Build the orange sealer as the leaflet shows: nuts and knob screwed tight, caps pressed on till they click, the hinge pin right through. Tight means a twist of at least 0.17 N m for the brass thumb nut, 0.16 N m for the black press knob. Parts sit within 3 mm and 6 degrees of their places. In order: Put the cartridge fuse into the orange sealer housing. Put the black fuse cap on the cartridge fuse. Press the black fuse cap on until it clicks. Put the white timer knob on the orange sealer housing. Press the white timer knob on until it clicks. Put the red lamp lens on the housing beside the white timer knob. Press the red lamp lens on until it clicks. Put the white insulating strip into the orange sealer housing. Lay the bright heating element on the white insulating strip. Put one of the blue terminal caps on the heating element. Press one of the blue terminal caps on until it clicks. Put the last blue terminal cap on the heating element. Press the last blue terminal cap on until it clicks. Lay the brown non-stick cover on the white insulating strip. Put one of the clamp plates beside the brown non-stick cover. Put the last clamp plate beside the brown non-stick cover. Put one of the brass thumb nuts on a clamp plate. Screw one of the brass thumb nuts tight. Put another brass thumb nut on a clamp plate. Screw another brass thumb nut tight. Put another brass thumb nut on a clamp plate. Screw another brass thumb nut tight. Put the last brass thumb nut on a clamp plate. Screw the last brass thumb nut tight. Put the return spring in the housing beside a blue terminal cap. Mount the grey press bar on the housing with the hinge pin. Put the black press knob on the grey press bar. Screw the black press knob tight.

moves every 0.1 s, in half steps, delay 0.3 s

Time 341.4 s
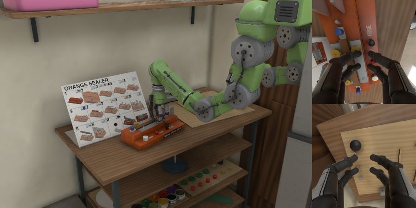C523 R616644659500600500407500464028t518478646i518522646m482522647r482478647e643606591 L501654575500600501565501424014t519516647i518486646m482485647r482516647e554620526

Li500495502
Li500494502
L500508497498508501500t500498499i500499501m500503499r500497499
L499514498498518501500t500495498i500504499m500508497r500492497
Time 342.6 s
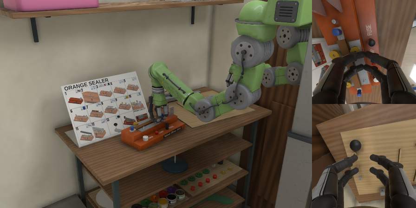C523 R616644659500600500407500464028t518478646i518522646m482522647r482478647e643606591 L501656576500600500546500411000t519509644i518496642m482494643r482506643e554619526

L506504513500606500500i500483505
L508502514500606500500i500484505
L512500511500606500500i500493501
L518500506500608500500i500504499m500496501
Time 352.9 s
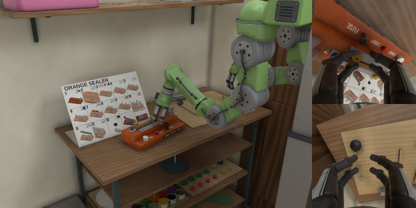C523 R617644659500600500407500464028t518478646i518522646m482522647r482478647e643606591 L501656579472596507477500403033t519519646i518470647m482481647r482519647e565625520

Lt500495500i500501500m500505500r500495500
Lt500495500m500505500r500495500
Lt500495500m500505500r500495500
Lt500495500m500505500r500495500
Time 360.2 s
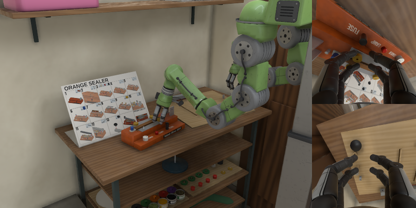C523 R617644659500600500407500464028t518478646i518522646m482522647r482478647e643606591 L501656579472596507477501403027t519518647i518475647m482483647r482518647e565625520

Lt500495500m500506500r500495500
Lt500495500i500504499m500506499r500495500
L493500495498502501500t500495500i500502499m500505499r500495500
Lt500495500r500495500
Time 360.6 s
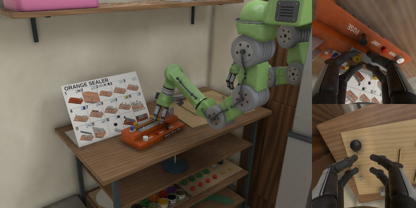C523 R617644659500600500407500464028t518478646i518522646m482522647r482478647e643606591 L501656579472596507477501403020t519511647i518475647m482490647r482512647e565625520

Lt500499499i500505499r500498499
Lt500490495i500520494m500517492r500483492
Lt500479487i500538483m500533479r500467479
Lt500470478i500551468m500544462r500456463
Lt500477483i500545470m500544461r500456462
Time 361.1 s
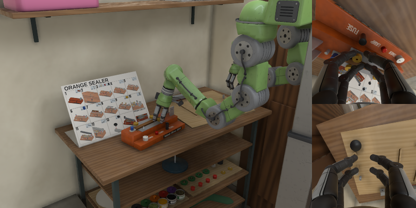C523 R617644659500600500407500464028t518478646i518522646m482522647r482478647e643606591 L501656579473596507476500403015t519505646i518474647m482494647r482508647e565625520

Lt500484488i500537477m500540467r500460468
Lt500491493i500529484m500532476r500468477
Lt500497497i500521490m500524484r500476484
Lt500503501i500511496m500515491r500485491
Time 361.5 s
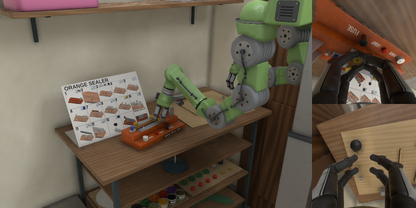C523 R617644659500600500407500464028t518478646i518522646m482522647r482478647e643606591 L502657579473596507476500403000t519493639i518485644m482497646r482506646e565625520

Lt500509504i500501500m500505497r500495497
L489496496t500510504i500496502m500500499r500500499
hold
Lt500493496i500513495m500516490r500484490
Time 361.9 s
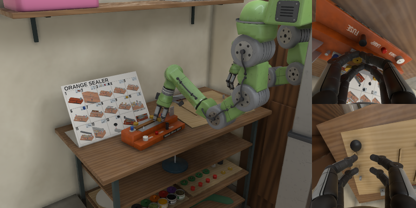C523 R617644659500600500407500464028t518478646i518522646m482522647r482478647e643606591 L502657579473596507476500403000t519496640i518485644m482496645r482506645e565625520

Lt500478487i500531482m500532475r500467476
Lt500471480i500541471m500540464r500460465
Lt500480486i500534477m500536469r500464470
Lt500488491i500527484m500528478r500471479
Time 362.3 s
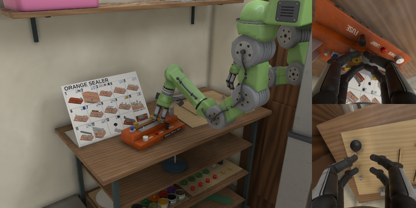C523 R617644659500600500407500464028t518478646i518522646m482522647r482478647e643606591 L502657578473596507476500403004t519503643i518484645m482495645r482507645e565625520

Lt500514506i500493504m500488504r500512504
Lt500512506i500495504m500490504r500510504
Lt500511505m500490504r500510504
Li500497503
Lt500501500i500499502m500499500r500501500
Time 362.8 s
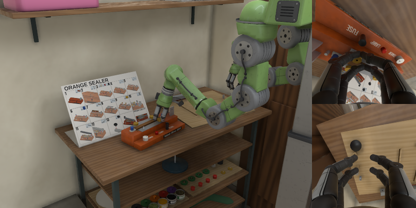C523 R617644659500600500407500464028t518478646i518522646m482522647r482478647e643606591 L502657578473596507476500403000t519498641i518487644m482496643r482507643e565625520

Lt500500501i500500502m500501500r500499500
Lt500504501i500501501m500497500r500503500
Li500502501m500497500r500502500
Lt500503500i500503501m500498500
Li500503501m500499500r500501500
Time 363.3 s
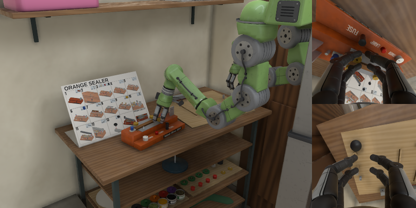C523 R617644659500600500407500464028t518478646i518522646m482522647r482478647e643606591 L502656578473596507476500403005t519509646i518488646m482487647r482515647e565625520

Lt500501500i500504500m500499500
Li500505500
Li500506500
Lt500498499i500505498m500504499r500496499
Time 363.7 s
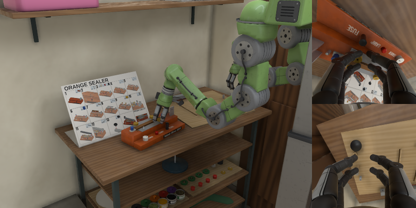C523 R617644659500600500407500464028t518478646i518522646m482522647r482478647e643606591 L502656579473596507476500403007t519512646i518489647m482485647r482518647e565625520

Lt500483492i500524486m500524488r500476489
Lt500471483i500537472m500540474r500459475
Lt500469479i500539466m500542468r500458469
Lt500475484i500532474m500529480r500471480
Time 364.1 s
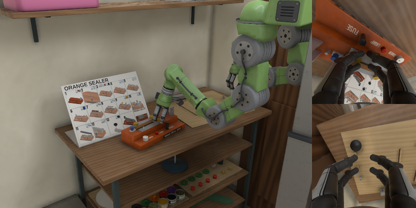C523 R617644659500600500407500464028t518478646i518522646m482522647r482478647e643606591 L501656578473596507476500403001t519512646i518495646m482486646r482516646e565625520

Lt499481489i500525483m500520488r500479487
Lt499488493i500516490m500511494r500487493
Lt500495497i500507496m500502499r500497498
Lt500502500i500497501m500493503r500507502
Lt500504500i500494502m500491503r500509503
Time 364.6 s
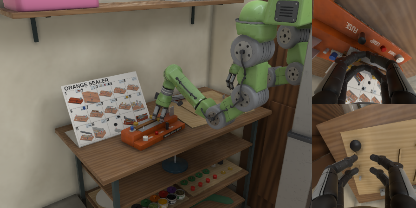C523 R616644659500600500407500464028t518478646i518522646m482522647r482478647e643606591 L501656578472596507477500403000t518508644i518499643m482496641r482506642e565625520

hold
Lt500501500m500496501r500503501
Lt500491496i500507495m500512495r500488495
Lt500478489i500524483m500530483r500470483
Lt500469480i500536469m500541470r500459470
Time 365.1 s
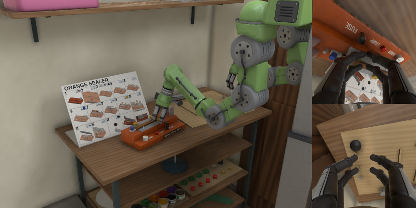C523 R616644658500600500407500464028t518478646i518522646m482522647r482478647e643606591 L501656578472596506477500403000t518513645i518498643m482488644r482514645e565625520

Lt500477486i500528479m500527482r500473482
L502500499501516502500t500484491i500520487m500518489r500482489
L501500502501536502500t500491495i500511493m500509495r500490495
L502500503500550500500t500498499i500502499m500499500r500499500
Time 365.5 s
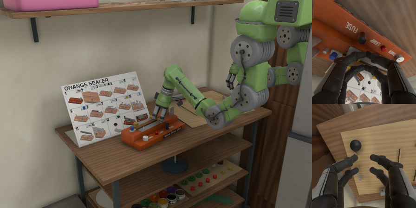C523 R616644659500600500407500464028t518478646i518522646m482522647r482478647e643606591 L500656578472596507476500403000t518509643i518499641m482496641r482506641e565625520

L502498503500552500500t500505502i500493504m500490504r500510504
L504498502500538500500t500505501i500493503
hold
Lt500493497i500510495m500509496r500491496
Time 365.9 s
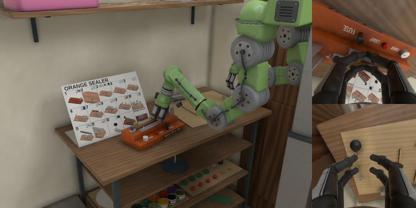C523 R616644659500600500407500464028t518478646i518522646m482522647r482478647e643606591 L501656579474596513456500410000t518509643i518498642m482495641r482507642e565625518

Lt500478488i500529481m500529482r500470482
Lt500469480i500540467m500541469r500458469
Lt500474483i500533472m500531476r500468476
Lt500481488i500526481m500523485r500477485
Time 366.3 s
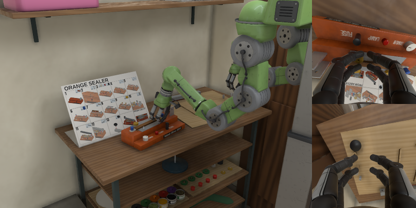C523 R616644659500600500407500464028t518478646i518522646m482522647r482478647e643606591 L501656580476596517442500419003t518513644i518494644m482488644r482514645e565625517

Lt500487493i500518489m500515492r500485492
Lt500494497i500509495m500506497r500494497
Lt500501500i500500501m500497502r500503502
Lt500507502i500492503m500489504r500511504
Lt500508502i500490504m500488504r500511504
L500500497500496500500t500511502i500484504m500487504r500512503
L500500497500494500500t500512502i500482503m500488503r500511502
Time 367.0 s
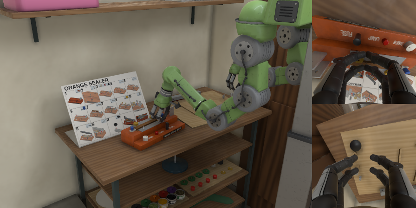C523 R616644659500600500407500464028t518478646i518522646m482522647r482478647e643606591 L501656580476596517442500418000t518509643i518498642m482495641r482507641e565625517

L500498497500494500500i500484502m500491502r500508502
L500498500500494500500t500504501i500487501r500504501
L500498500500492500500i500491501m500498500
L500500497500472500500t500499500
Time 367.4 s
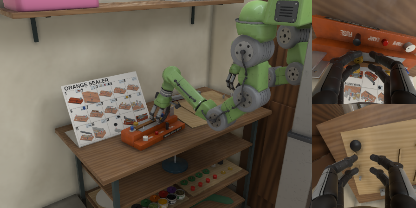C523 R616644659500600500407500464028t518478646i518522646m482522647r482478647e643606591 L501656579476596516444500417019t518521645i518486646m482481646r482520645e565625517

L498500491500440500500t500498500i500501500m500501500r500499500
L498498491501440502500i500503500
L498498494501468502500i500505500
Li500506500r500499500
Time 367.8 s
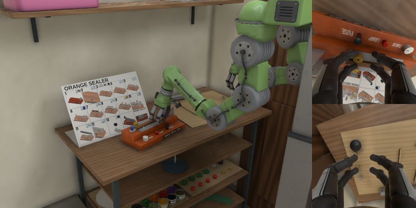C523 R616644659500600500407500464028t518478646i518522646m482522647r482478647e643606591 L501656579474596513452500412036t518525646i518473647m482476646r482524646e565625518

L493500498t500499500i500507499
Lt500501500i500505499r500501500
Lt500496500i500507499m500505500r500496500
hold
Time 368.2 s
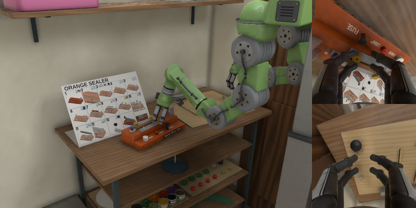C523 R617644659500600500407500464028t518478646i518522646m482522647r482478647e643606591 L501656578472596507477500403034t518523646i518474647m482477647r482523646e565625520

Lm500505500
Lt500496500m500505500r500495500
Lt500496500m500505500
Lm500505500r500496500
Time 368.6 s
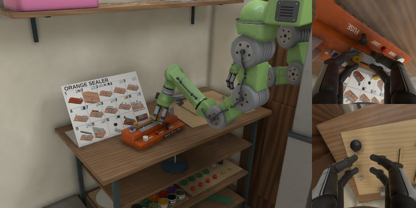C523 R617644659500600500407500464028t518478646i518522646m482522647r482478647e643606591 L501656579472596507477500403030t518521646i518475647m482480647r482521646e565625520

Lt500496500m500505500r500495500
Lt500496500m500505500
Lm500505500r500495500
L493500495498502501500t500496500i500502499m500505500r500495500
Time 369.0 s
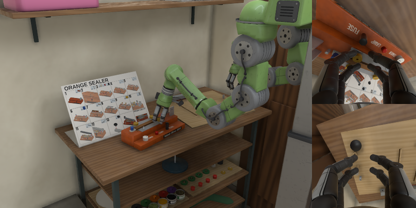C523 R617644659500600500407500464028t518478646i518522646m482522647r482478647e643606591 L501656579472596507477500403025t518516646i518475647m482485647r482516646e565625520

Lt500496500m500505500r500495500
Lm500505500r500495500
Lt500496501i500501500r500495500
Lt500496501i500501500
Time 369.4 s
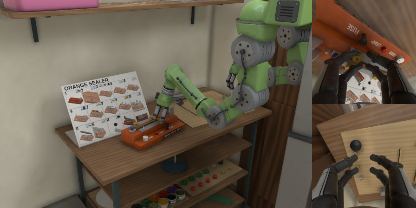C523 R617644659500600500407500464028t518478646i518522646m482522647r482478647e643606591 L501656579472596507477500403021t518512646i518475647m482491647r482511647e565625520

Lt500496500
Lt500495498i500509498m500510496r500491496
Lt500485492i500527491m500526486r500474486
Lt500475483i500543479m500540471r500460471
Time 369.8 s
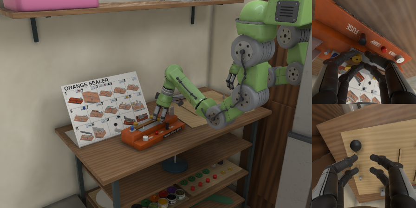C523 R617644659500600500407500464028t518478646i518522646m482522647r482478647e643606591 L501656578472596507476500403018t518507647i518473647m482494647r482507647e565625520

L493498495t500473479i500550469m500546459r500453460
Lt500481485i500541473m500544460r500455461
Li500539474r500455461
Lt500484488m500544460
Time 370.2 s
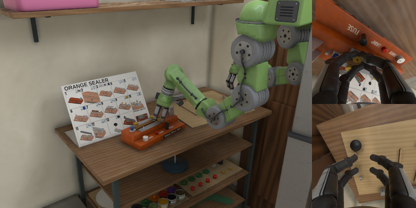C523 R617644659500600500407500464028t518478646i518522646m482522647r482478647e643606591 L502657579473596507476500403000t518494640i518483644m482496647r482505647e565625520

Li500540473m500545461
hold
Li500541472
hold
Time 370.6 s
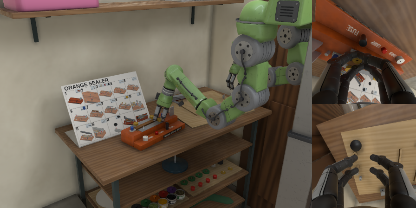C523 R617644659500600500407500464028t518478646i518522646m482522647r482478647e643606591 L502657579472596506476500403000t518490638i518484645m482496646r482505646e565625520

Lt500488491i500537477m500541466r500459466
Lt500494495i500529484m500534475r500466475
Lt500500499i500520491m500525483r500474483
Lt500506502i500510496m500516490r500483490
Lt500511505i500499500m500506496r500494496
Lt500513506i500495502m500502498r500498498
Lr500498498
Lt500496498i500508497m500514492r500486492
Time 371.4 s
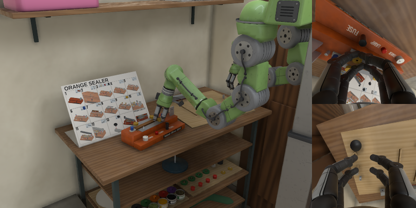C523 R617644659500600500407500464028t518478646i518522646m482522647r482478647e643606591 L502657578473596506476500403000t518494639i518484645m482495646r482505646e565625520

Lt500480488i500528485m500531477r500470478
Lt500470479i500542471m500541462r500459463
Lt500478484r500461464
Lt500487491i500532480m500534472r500466472
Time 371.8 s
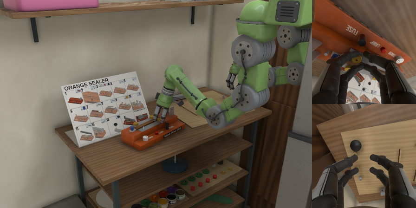C523 R617644659500600500407500464028t518478646i518522646m482522647r482478647e643606591 L502657578472596506476500403003t518501642i518482645m482494645r482505645e565625520

Lt500494496i500524487m500526481r500474481
Lt500515508i500496504m500491503r500509504
Lt500515507r500510503
Lt500513506m500491503r500510503
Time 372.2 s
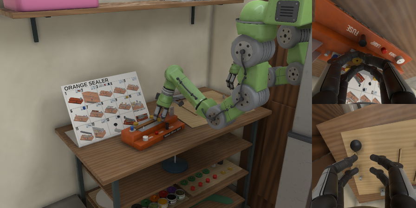C523 R617644659500600500407500464028t518478646i518522646m482522647r482478647e643606591 L502657579473596506476500403000t518493638i518485644m482495643r482504643e565625520

Li500500502m500495502r500505502
Lt500502501i500502501r500502501
Li500503501
Lt500505501i500504500m500496500r500498500
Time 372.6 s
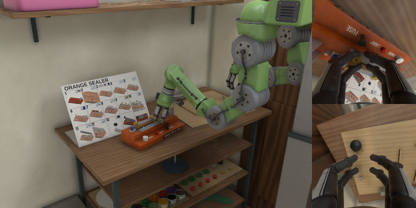C523 R617644659500600500407500464028t518478646i518522646m482522647r482478647e643606591 L502657578472596506476500403008t518507645i518484646m482487646r482513646e565625520

Lt500504501i500505500m500497500
Li500506500r500497500
Lt500502500m500498500r500497500
Lt500501500i500507499m500498500r500496500
Li500508499r500496500
Lt500501500i500508499r500496500
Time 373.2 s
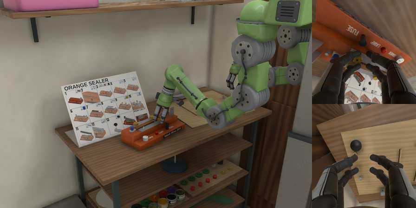C523 R617644659500600500407500464028t518478646i518522646m482522647r482478647e643606591 L502656579473596507476500403010t518512646i518486648m482485646r482512647e565625520

Li500503499m500499500r500498500
Lt500487494i500520489m500519492r500482490
Lt500474486i500536475m500536480r500466476
Lt500468479i500543463m500544468r500459464
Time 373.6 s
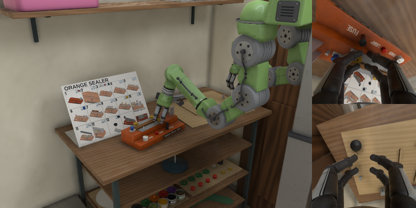C523 R617644659500600500407500464028t518478646i518522646m482522647r482478647e643606591 L502656578473596507476500403006t518513646i518491648m482483646r482508647e565625520

Lt500475484i500534473m500534477r500468474
L499500498501510502500t500481489i500525482m500525485r500476483
L500500500501530502500t500488493i500517489m500517491r500485490
L501500502500546500500t500495497i500508495m500507496r500494496
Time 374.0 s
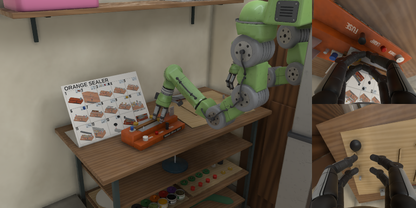C523 R616644659500600500407500464028t518478646i518522646m482522647r482478647e643606591 L501656578472596506476500403000t518508644i518499643m482491643r482500643e565625520

L502498503500552500500t500502500i500498500m500497501r500503501
L502498503500544500500t500504501i500495502m500494502r500506502
L503498500500524500500t500504501
Lt500498498i500503498m500503498r500497498
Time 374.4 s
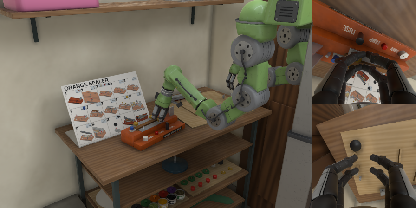C523 R616644659500600500407500464028t518478646i518522646m482522647r482478647e643606591 L501656579473596512459500409000t518509644i518498643m482491643r482501643e565625518

Lt500483491i500523485m500524487r500477486
Lt500471482i500537470m500539473r500463471
Lt500475484m500534475
Lt500482489i500526481m500526484r500475482
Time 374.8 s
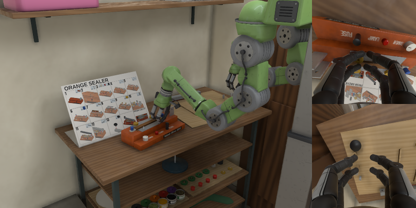C523 R616644659500600500407500464028t518478646i518522646m482522647r482478647e643606591 L501656580476596517442500419002t518512645i518495645m482486645r482506644e565625517

Lt500489494i500518489m500517491r500484490
Lt500496497i500509495m500508496r500493495
Lt500503501i500499501m500498501r500502501
Lt500505501i500495502m500495502r500506502
L500500497500498500500t500508502i500489503m500491502r500511503
L500500497500494500500t500512502i500481504m500487503r500519504
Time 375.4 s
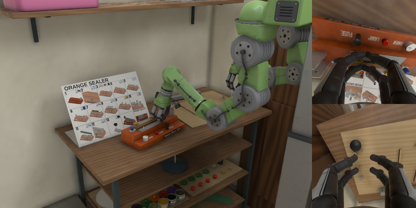C523 R616644659500600500407500464028t518478646i518522646m482522647r482478647e643606591 L501656580476596517442500419000t518509643i518499642m482491642r482501642e565625517

L500500497500494500500t500513502i500479503m500487502r500520503
L502498499500494500500t500508502m500492502r500514502
L500498500501494502500t500503501i500489501m500497501
L500498500501492502500t500499501m500500501r500501501
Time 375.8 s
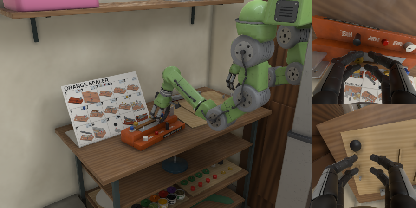C523 R616644659500600500407500464028t518478646i518522646m482522647r482478647e643606591 L501656579476596516443500418013t518518645i518489645m482483645r482511644e565625517

L500494497500490500500t500498500i500500501m500501500r500499500
L500488497499488496500i500502500m500502500
L498480497494490489500t500499500i500503500
L496476498493494485500t500499500r500499500
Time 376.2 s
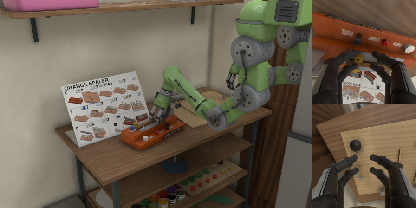C523 R616644659500600500407500464028t518478646i518522646m482522647r482478647e643606591 L501656579475596515447500415035t518525646i518474647m482475647r482525646e565625517

L497482500494498489500t500499500m500501500
Lt500499500i500501500r500499500
hold
Lt500499500i500502499m500501500r500499500
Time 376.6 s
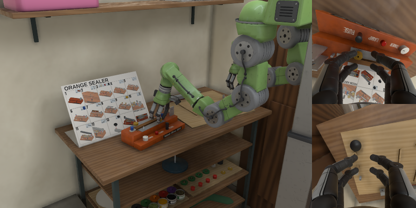C523 R616644659500600500407500464028t518478646i518522646m482522647r482478647e643606591 L501653579480597511453500412032t518524646i518476647m482477647r482524646e562622521

Li500501500
L502498499
hold
hold
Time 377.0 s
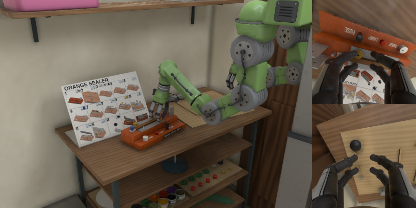C523 R616644659500600500407500464028t518478646i518522646m482522647r482478647e643606591 L500652579482598509453500412030t518523646i518477647m482477647r482523646e561621522

L491502515493464478500i500502500m500501500
L484506528488428459500t500496500i500506500m500505500r500496500
L486502521492412468500
L496502501497410487500t500496500i500505500m500505500r500496500
L503498488502410499500t500499500i500501499m500501500r500499500
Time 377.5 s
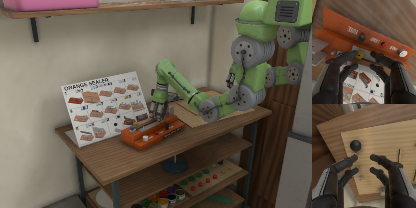C523 R617644658500600500407500464028t518478646i518522646m482522647r482478647e643606591 L500653581490599504468501405028t518522646i518478647m482478646r482522646e558619524

L506496485503410500500t500492497i500513495m500512496r500488496
L509498485500410500500t500499500i500501500m500501500r500498500
L508500488500410500500t500495498i500509497m500509497r500492497
L508502491500410500500t500487495i500518492m500518492r500482492
